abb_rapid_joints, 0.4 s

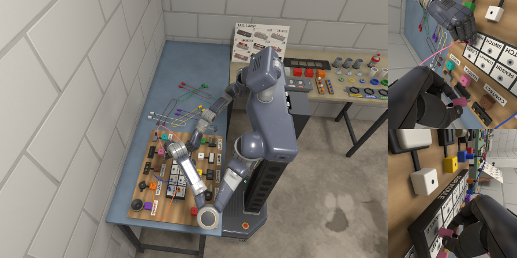R joints 72 41 -122 119 30 -38 -58, 384 -11 70, 72 13 -68, -21 98 -3, 2, tips 16 35 124, 16 59 125, 7 45 62, -10 43 56, -22 42 51. L joints 55 65 -75 113 74 -75 -62, 463 128 194, 55 9 -83, 16 96 21, 1, tips 17 -37 124, 17 -60 125, 7 -45 62, -10 -43 56, -22 -42 51. Torso joints 649. Base. Camera 241 778 1289, 7 -61 -79, -99 -12 0
T_ROB_R: MoveAbsJ [72.0,41.2,-121.8,119.2,30.2,-38.2,-57.6], vmax, fine, tool0;
T_ROB_R: g_MoveTo 2.1;
T_ROB_R: Set_thumb [16.1,34.9,124.1];
T_ROB_R: Set_index [16.2,59.1,125.4];
T_ROB_R: Set_middle [7.0,44.9,62.2];
T_ROB_R: Set_ring [-9.7,42.6,55.8];
T_ROB_R: Set_little [-21.9,41.6,51.0];
T_ROB_L: MoveAbsJ [54.6,65.3,-75.1,112.9,74.4,-74.5,-62.0], vmax, fine, tool0;
T_ROB_L: g_MoveTo 0.8;
T_ROB_L: Set_thumb [17.1,-36.9,124.2];
T_ROB_L: Set_index [16.9,-60.3,125.1];
T_ROB_L: Set_middle [6.7,-45.2,62.2];
T_ROB_L: Set_ring [-10.0,-43.0,55.8];
T_ROB_L: Set_little [-21.8,-41.5,50.7];
Set_torso [649.0];
Set_base [0.0,0.0,0.0];

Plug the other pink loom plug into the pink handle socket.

T_ROB_R: MoveAbsJ [72.3,41.1,-122.5,118.5,29.9,-37.3,-57.8], vmax, fine, tool0;
T_ROB_R: g_MoveTo 0.3;
T_ROB_R: Set_thumb [18.3,50.0,119.1];
T_ROB_R: Set_index [18.2,44.2,119.4];
T_ROB_R: Set_middle [6.9,44.9,62.2];
T_ROB_R: Set_ring [-10.7,42.4,55.9];
T_ROB_R: Set_little [-21.5,41.6,51.0];
T_ROB_L: MoveAbsJ [54.5,65.3,-75.1,112.8,74.4,-74.5,-62.0], vmax, fine, tool0;
T_ROB_L: g_MoveTo 0.0;
T_ROB_L: Set_thumb [19.2,-54.0,118.2];
T_ROB_L: Set_index [19.1,-42.4,118.1];
T_ROB_L: Set_middle [6.7,-45.2,62.1];
T_ROB_L: Set_ring [-10.1,-43.3,55.7];
T_ROB_L: Set_little [-21.3,-41.0,51.0];
Set_base [0.0,-0.1,0.0];
